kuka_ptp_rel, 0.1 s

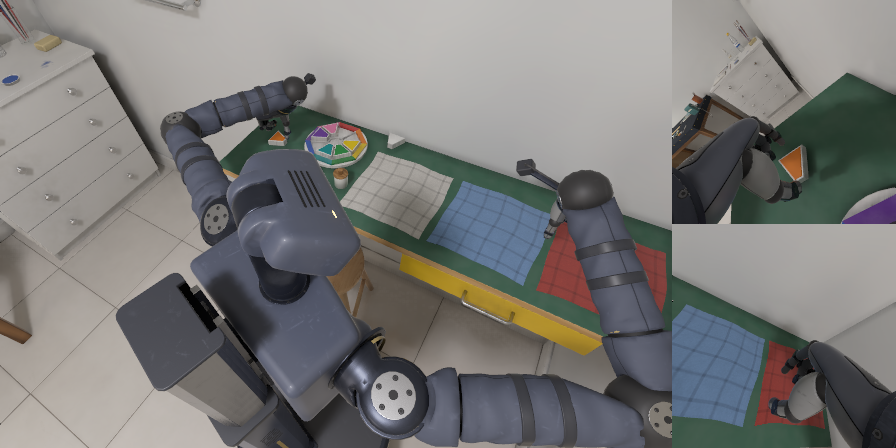R joints 100 50 -75 103 72 -88 51, 576 -221 997, 0 0 -100, 100 0 0, 25, tips 15 19 125, 15 75 126, 7 44 74, -10 40 66, -21 39 60. L joints 120 82 -119 101 60 -111 117, 415 586 875, -1 4 -100, 28 -96 -4, 40, tips 15 -9 124, 15 -84 126, 6 -43 74, -10 -40 66, -21 -39 59. Torso joints 537. Base. Camera -58 -277 1643, 37 47 -80, 74 -67 -5

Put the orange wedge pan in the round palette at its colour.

R: GRIP(25.5)
L: PTP_REL {A1 -0.41, A2 0.07, A3 -0.12, A4 0.03, A5 -0.08, A6 0.45, A7 0.27}
L: GRIP(39.7)
